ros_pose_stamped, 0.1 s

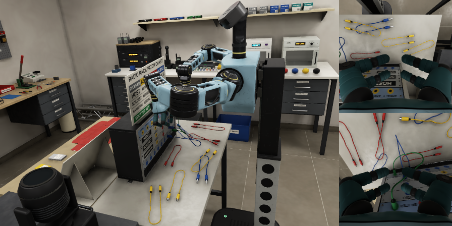R 363 -105 1052, 1 0 -100, 15 99 0, 21, tips 19 -19 109, 19 19 109, -19 18 109, -19 -19 109. L 333 276 1107, -20 0 -98, -1 100 0, 20, tips 19 18 109, 19 -18 109, -19 -18 109, -19 18 109. Base. Camera -99 1231 1607, 37 -85 -38, -93 -36 -8
right_pose: {position: {x: 0.3633, y: -0.1049, z: 1.0520}, orientation: {x: 0.077, y: 0.997, z: 0.002, w: 0.003}}
right_gripper: {position: 0.0213}
right_thumb: {thumb_x: 0.0186, thumb_y: -0.0185, thumb_z: 0.1093}
right_index: {index_x: 0.0186, index_y: 0.0190, index_z: 0.1093}
right_middle: {middle_x: -0.0186, middle_y: 0.0185, middle_z: 0.1092}
right_ring: {ring_x: -0.0186, ring_y: -0.0188, ring_z: 0.1093}
left_pose: {position: {x: 0.3333, y: 0.2759, z: 1.1065}, orientation: {x: 0.004, y: -0.995, z: 0.001, w: 0.100}}
left_gripper: {position: 0.0196}
left_thumb: {thumb_x: 0.0186, thumb_y: 0.0179, thumb_z: 0.1092}
left_index: {index_x: 0.0186, index_y: -0.0180, index_z: 0.1091}
left_middle: {middle_x: -0.0186, middle_y: -0.0179, middle_z: 0.1091}
left_ring: {ring_x: -0.0186, ring_y: 0.0179, ring_z: 0.1091}
base: {forward: 0.0000, left: 0.0000, turn_left: 0.000}

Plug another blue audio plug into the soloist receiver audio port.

right_pose: {position: {x: 0.3701, y: -0.1812, z: 1.0462}, orientation: {x: 0.162, y: 0.987, z: -0.001, w: -0.001}}
right_gripper: {position: 0.0212}
right_thumb: {thumb_x: 0.0186, thumb_y: -0.0191, thumb_z: 0.1095}
right_index: {index_x: 0.0186, index_y: 0.0196, index_z: 0.1089}
right_middle: {middle_x: -0.0186, middle_y: 0.0183, middle_z: 0.1091}
right_ring: {ring_x: -0.0186, ring_y: -0.0188, ring_z: 0.1094}
left_pose: {position: {x: 0.3331, y: 0.2756, z: 1.1066}, orientation: {x: 0.004, y: -0.995, z: 0.000, w: 0.100}}
left_gripper: {position: 0.0201}
left_thumb: {thumb_x: 0.0186, thumb_y: 0.0184, thumb_z: 0.1090}
left_index: {index_x: 0.0186, index_y: -0.0187, index_z: 0.1090}
left_middle: {middle_x: -0.0186, middle_y: -0.0187, middle_z: 0.1091}
left_ring: {ring_x: -0.0186, ring_y: 0.0187, ring_z: 0.1091}
base: {forward: -0.0001, left: 0.0000, turn_left: 0.000}
